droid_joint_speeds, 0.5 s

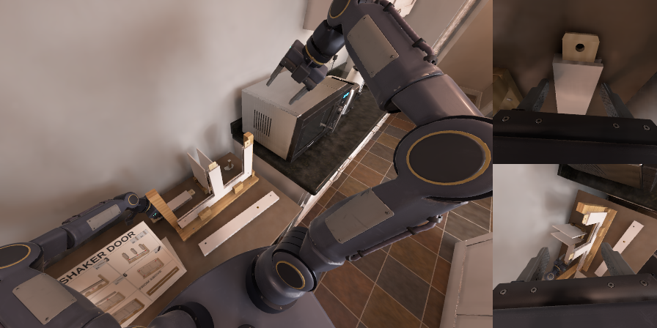R joints -19 -4 -29 69 -2 84 -146, 430 -374 1365, 50 21 -84, -63 -58 -52, 80. L joints 30 73 37 77 -51 40 -53, 578 146 799, 12 -39 -91, 96 28 0, 79. Torso joints 586. Base. Head -29 49. Camera 42 -38 1597, 58 -32 -75, -48 -88 0

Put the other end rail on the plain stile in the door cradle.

[0.00, 0.00, 0.00, 0.00, 0.00, 0.00, 0.00, 0.27, 0.00, 0.00, 0.00, 0.00, 0.00, 0.01, 0.00, 0.68, 0.000, 0.000, 0.000, 0.000, 0.00, 0.00]
